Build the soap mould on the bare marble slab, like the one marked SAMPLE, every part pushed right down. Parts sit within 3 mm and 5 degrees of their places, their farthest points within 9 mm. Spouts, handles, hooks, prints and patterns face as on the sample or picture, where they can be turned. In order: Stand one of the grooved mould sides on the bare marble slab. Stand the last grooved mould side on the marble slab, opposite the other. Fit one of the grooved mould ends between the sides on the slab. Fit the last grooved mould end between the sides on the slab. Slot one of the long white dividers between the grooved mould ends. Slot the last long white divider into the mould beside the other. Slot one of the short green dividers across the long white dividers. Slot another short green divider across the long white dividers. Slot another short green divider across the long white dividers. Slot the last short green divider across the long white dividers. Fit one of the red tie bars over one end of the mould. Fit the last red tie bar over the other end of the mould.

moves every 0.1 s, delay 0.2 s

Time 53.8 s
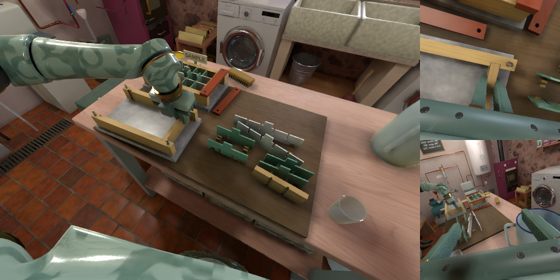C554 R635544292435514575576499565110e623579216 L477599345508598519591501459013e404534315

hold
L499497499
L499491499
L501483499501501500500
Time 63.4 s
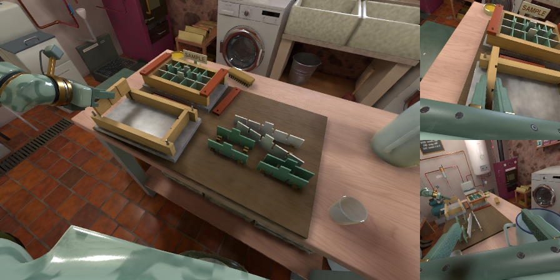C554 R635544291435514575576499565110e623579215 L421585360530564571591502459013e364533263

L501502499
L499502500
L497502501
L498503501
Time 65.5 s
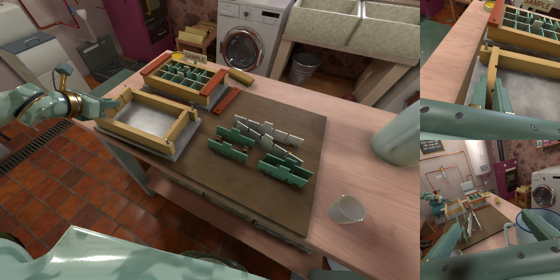C554 R635544292435514575576499565110e623579216 L421594361531561573591503459013e364535266

hold
L500518501
hold
L500516501
L500510500
L499503499497500500510
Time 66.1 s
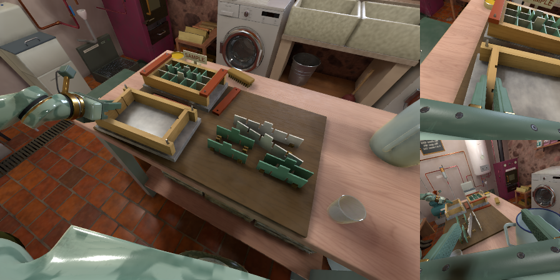C554 R635544292435514575576499565110e623579216 L421596361530562573591503459013e365536267

L499502498
hold
L501499499
L500498500
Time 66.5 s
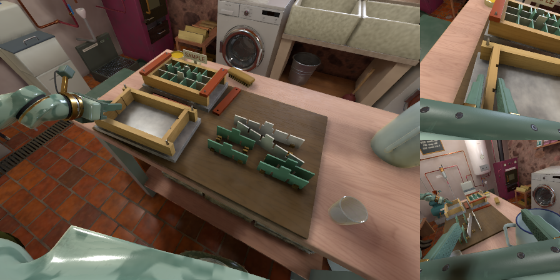C554 R635544291435514575576499565110e623579215 L421596359530563572591502459023e365535265

L500493500
L500486500
L501476503498500501500
L503471507495500502500
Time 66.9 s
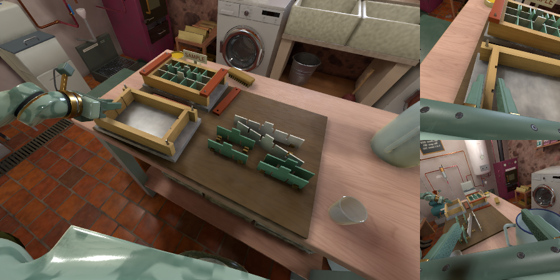C554 R635544291435514575576499565110e623579215 L421594360530563571591502459023e365535265

L506476515491500504500
L509486520487500505500
L510498522486500505500e514508539
L509506519488500505500
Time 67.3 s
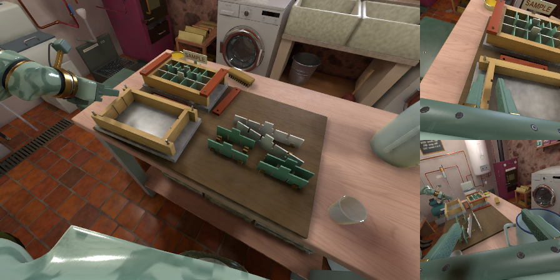C554 R635544291435514575576499565110e623579215 L423584364528571565591502459023e365535268

L505510512492500504500
L502513505
L500508501499500501500
L500503500
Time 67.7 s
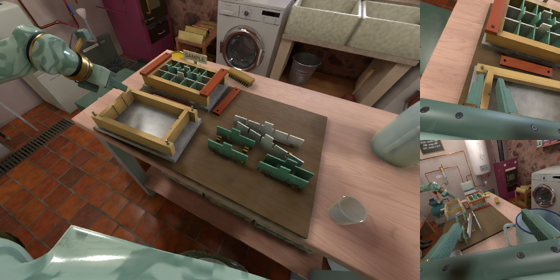C554 R635544292435514575576499565110e623579215 L426587371524582553591500459023e371538281

hold
L500500500500499500477
hold
L500500499500500500500
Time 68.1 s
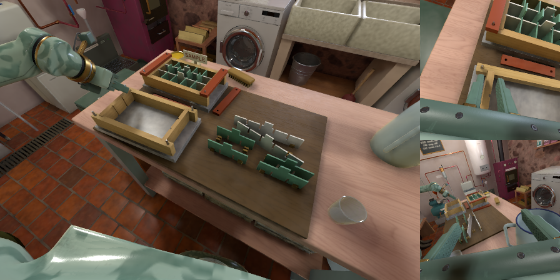C554 R636544292435514575576499565110e623579215 L426589371523582553591501459023e372539283

hold
L499501500
L499505500
L500510500
L500512500
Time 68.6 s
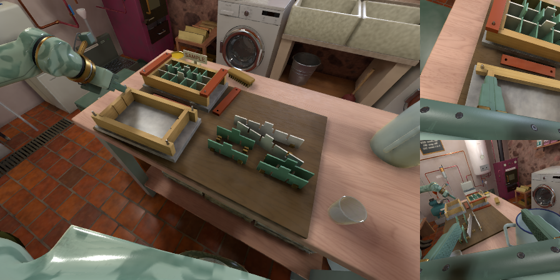C554 R636544292435514575576499565110e623579215 L426589371523582553591501459000e372539283

L500514501
L500518501
L501520501
L501516501
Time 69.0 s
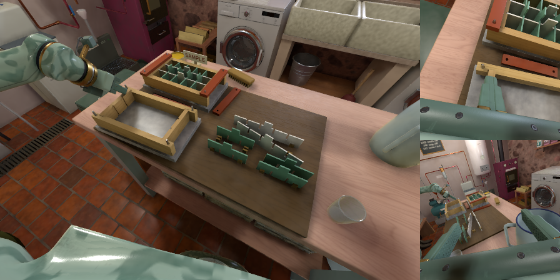C554 R635544292435514575576499565110e623579216 L426591372523581554591501459000e372540283

hold
hold
L500507500
L500502499
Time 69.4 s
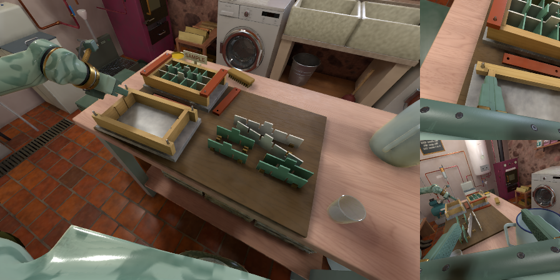C554 R635544292435514575576499565110e623579216 L426593372523581554591502459000e372540284

L500500499
L501499500
L501492499
L504483499500501500500
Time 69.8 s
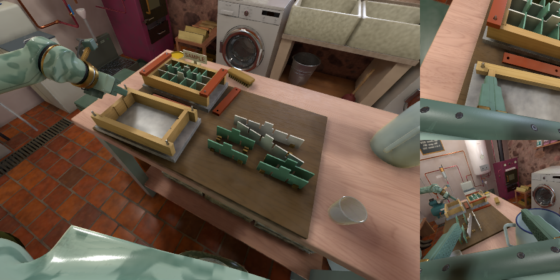C554 R636544292435514575576499565110e623579215 L426593371523582553591501459000e372540282

L516476496501506499500
L531474492502512499520
L543478489502517499500
L548484488502518499500
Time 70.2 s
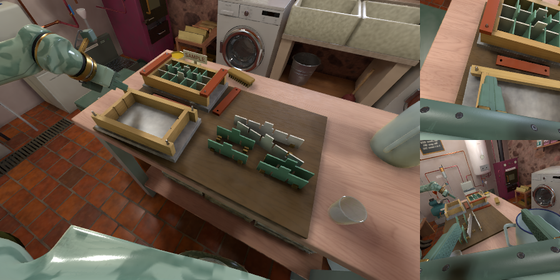C554 R636544292435514575576499565110e623579215 L430586370526581552589501454000e372539283

L550489488502519498500
L550491488502519498500
L549493487502519497500e513500518
L549495486502519497500
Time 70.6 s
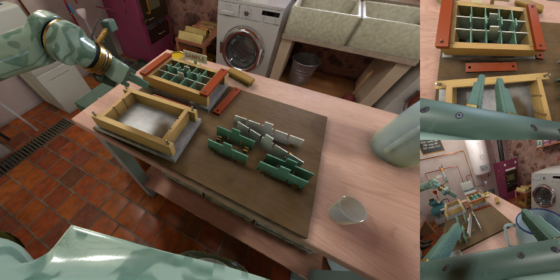C554 R635544292435514575576499565110e623579215 L450579365541579546574501433020e375539289

L549496487502519497500
L549497487501519497500
L549498486501519497500
L549499485501519497500
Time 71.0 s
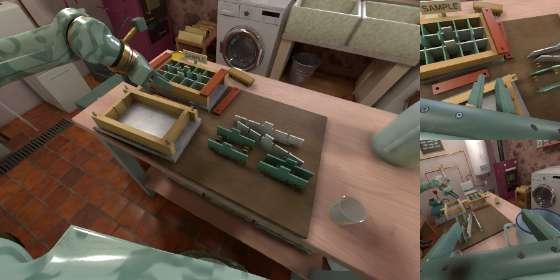C554 R635544292435514575576499565110e623579215 L471577360555576535553501415020e382540297

L548499486501519497500
L548499486501519497500
L548500486501519496500
L548501485501519496500
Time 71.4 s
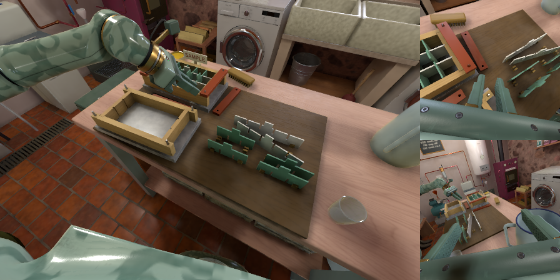C554 R635544292435514575576499565110e623579215 L492577354565574519528500404020e392542306

L547502485500519497500
L547503486500519497500
L547505486500519497500
L547506485500519496500
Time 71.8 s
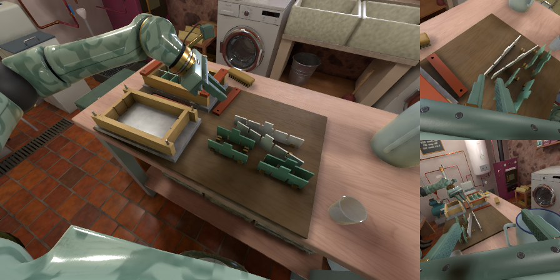C554 R635544292435514575576499565110e623579215 L512578348571571500500500400020e406546315

L547508485499518496500
L546510485499518497500
L543513487500517497500
L538516488500515497500
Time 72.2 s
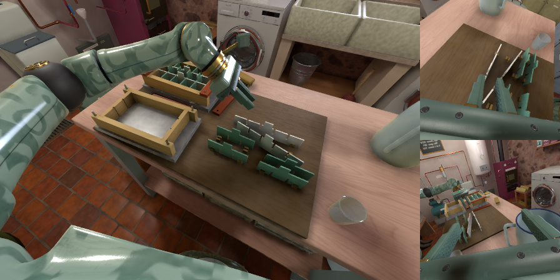C554 R635544292435514575576499565110e623579215 L532581343571567479473499404020e425549321

L525518492500511498500
L513516495500506499500
L504509498
L501503499
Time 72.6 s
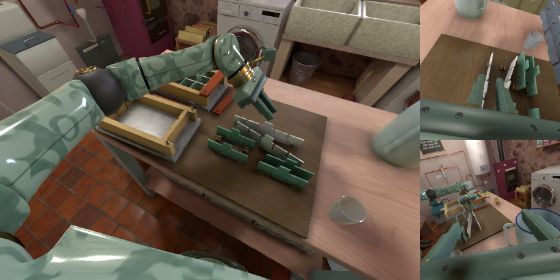C554 R635544292435514575576499565110e623579215 L545588338568565465454499411020e444552321

hold
hold
L499505501
L499511501
L499517500
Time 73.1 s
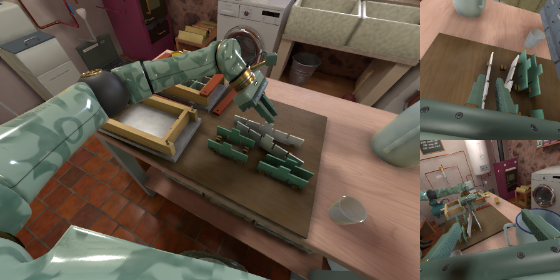C554 R635544292435514575576499565110e623579215 L546589338568564465454500411020e446554321

L500518500
L500515500
L500511499500500501500
hold
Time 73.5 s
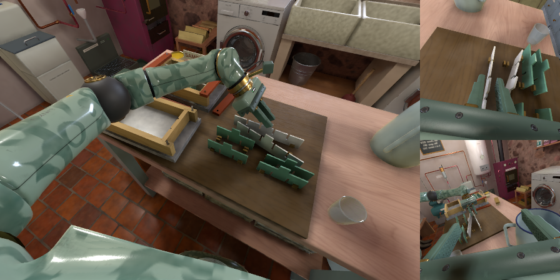C554 R636544292435514575576499565110e623579215 L546596338568564465454500411020e446557320

L500501500
hold
L499500500500500500480
hold
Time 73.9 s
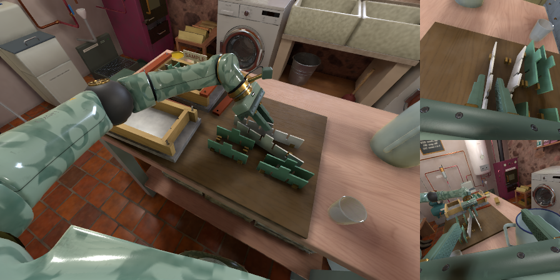C554 R635544292435514575576499565110e623579215 L546599338567565465454499411020e447558320

hold
hold
hold
hold
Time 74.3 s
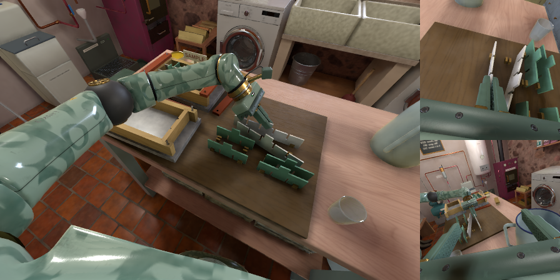C554 R635544292435514575576499565110e623579215 L546599338567565464453499411003e447558320

L500492499
L499484500
L495472500
L488465501
L474462504
L461465506
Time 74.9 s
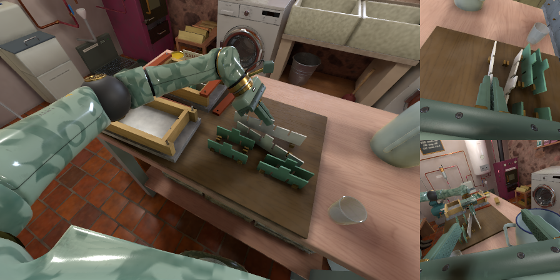C554 R635544292435514575576499565110e623579215 L545593338567565464454499411003e446555321

L452471507
L448477507499499500500
L445483508
L444487508
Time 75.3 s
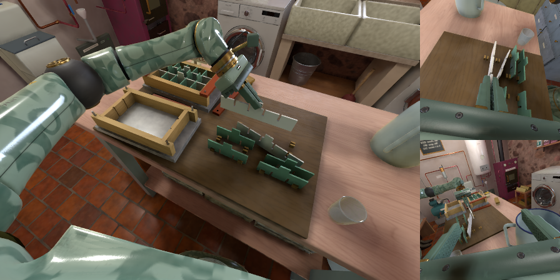C554 R636544292435514575576499565110e623579215 L531579341568565465455500411003e432548322

L444491508500500500500
L443493509500499500500
L442495509
L442498509500499500500
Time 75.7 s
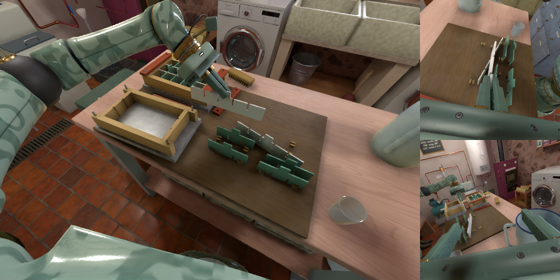C554 R636544292435514575576499565110e623579215 L508573344568565466456499410002e414545318

L443500509
L443502509
L443504509500500500500
L443506508500499500500
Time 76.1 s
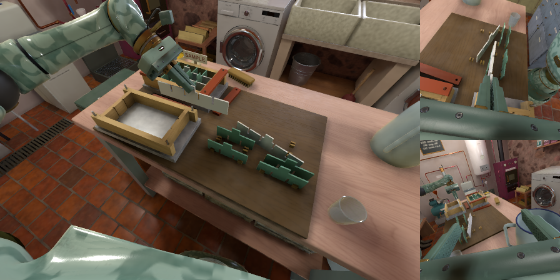C554 R636544292435514575576499565110e623579215 L485571348569565468458500409002e399543311

L446508508
L451510507500499500500
L465512506
L478512503
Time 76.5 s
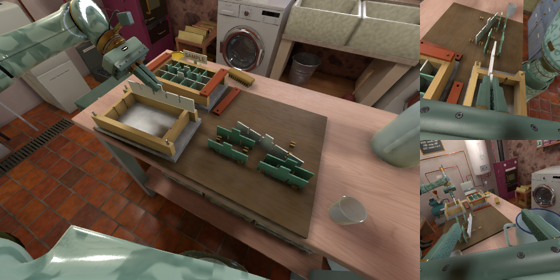C554 R636544292435514575576499565110e623579215 L462574352570564468459500409002e390542305

L490508501
hold
hold
hold
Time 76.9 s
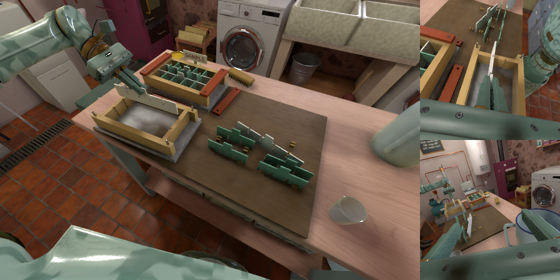C554 R636544292435514575576499565110e623579215 L451578353570564469459500409002e387542302

L500502499
L500505499
L500507499e500498501
L500506499500501500500e501498501
L500504499
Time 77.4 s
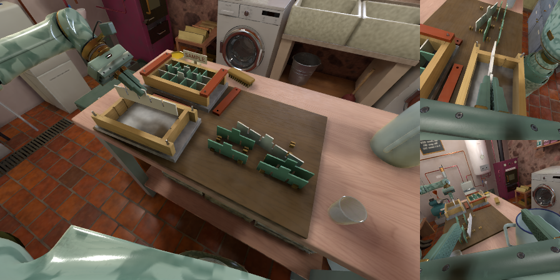C554 R636544292435514575576499565110e623579215 L451579353570564469459500409002e387543302

L500503499
L499503498
hold
L500501501
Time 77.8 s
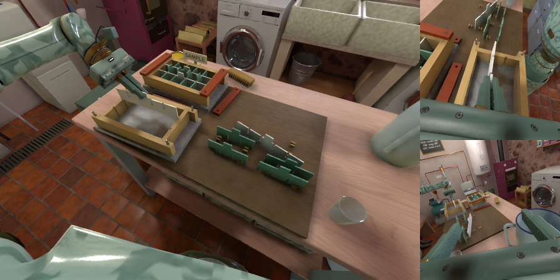C554 R636544292435514575576499565110e623579215 L451581353569564468458500409002e387543302

L502501503
L501502502
L500502500
L499502499
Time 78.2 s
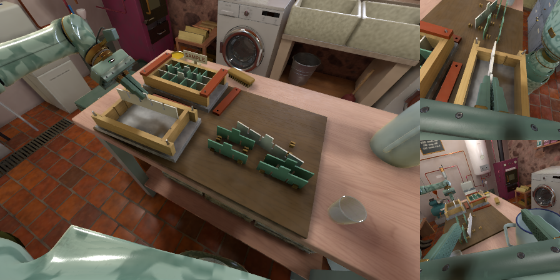C554 R636544292435514575576499565110e623579215 L451582353569565468458500409002e388543303

L500503499
L500502499
hold
hold
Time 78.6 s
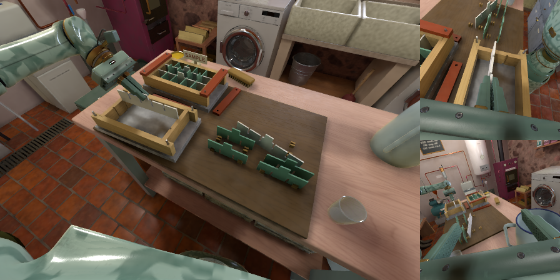C554 R636544292435514575576499565110e623579215 L451583353570564468458500409002e388543303

L500506499
L499514499
L499520499500499501500
L499521500
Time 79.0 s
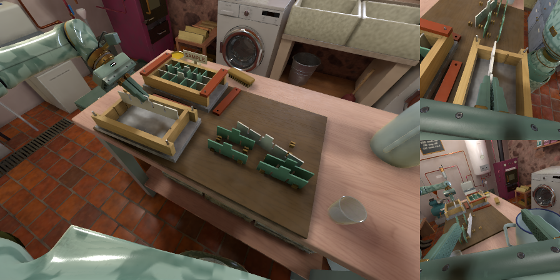C554 R636544292435514575576499565110e623579215 L451585353570564468458500409002e388544303

L500518499
L500513499
hold
hold
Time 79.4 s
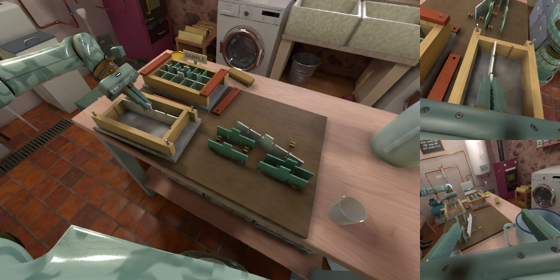C554 R636544292435514575576499565110e623579215 L451593353569565468459500409003e388547302

hold
hold
L500501499500500501512
hold
hold
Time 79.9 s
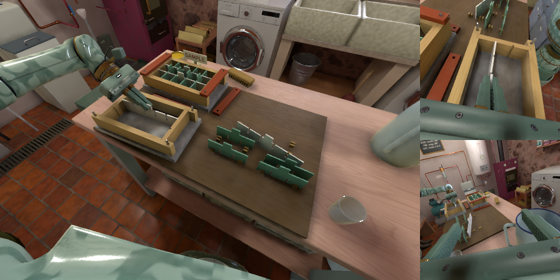C554 R636544292435514575576499565110e623579215 L451593353569565468459500409003e388547303

hold
L499497500
L500491500
L503483499
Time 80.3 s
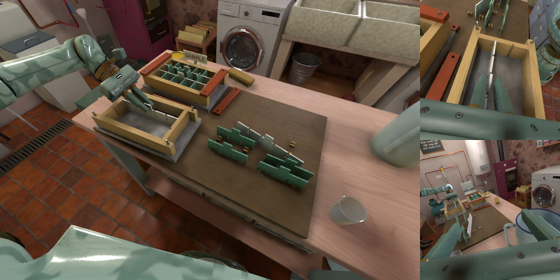C554 R636544292435514575576499565110e623579215 L451593353569565468459499409015e388547303

L515475495500501499500
L527472491500503499500
L540475487500504500500
L547481486500505500506
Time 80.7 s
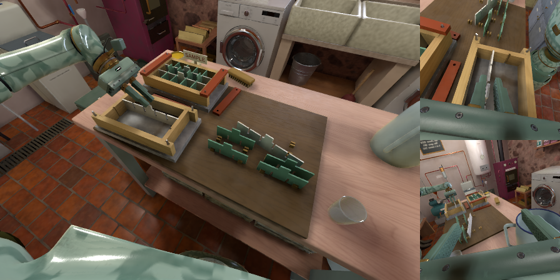C554 R636544292435514575576499565110e623579215 L455586352569565468458500409015e388545303

L551487484500505500500
L551490484500505499500
L551492484500505499500
L552495484500505500500
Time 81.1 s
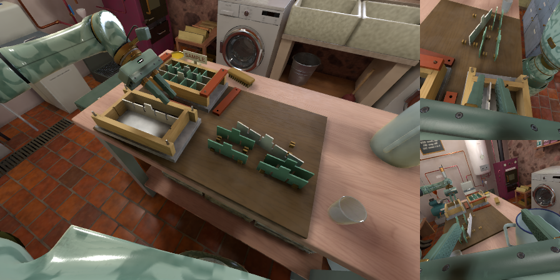C554 R636544292435514575576499565110e623579215 L474579346566565463452500412021e393544307

L552497484500505500500e530501517
L552498484500505499500e532501516
L552500484500505499500
L552501484500505499500
